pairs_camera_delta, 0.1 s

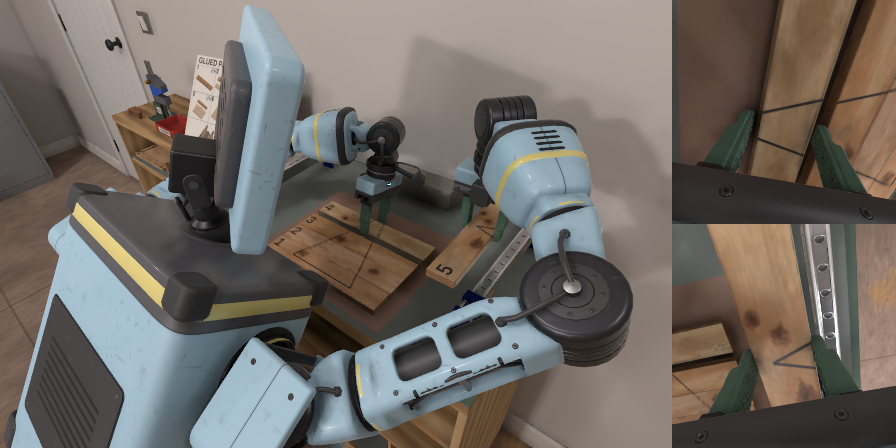R 268 7 732, 7 78 62, 76 36 -55, 50. L 86 0 926, -9 88 46, -66 29 -69, 57. Base. Camera 612, -6 -79 -61

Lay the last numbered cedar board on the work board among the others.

R: position x=+0 y=+0 z=+0 grip=-10 | L: position x=-1 y=-2 z=-2 rotation rx=-2.4 ry=-1.3 rz=+2.0 | base forward=+0 left=+0 turn_left=+0.0
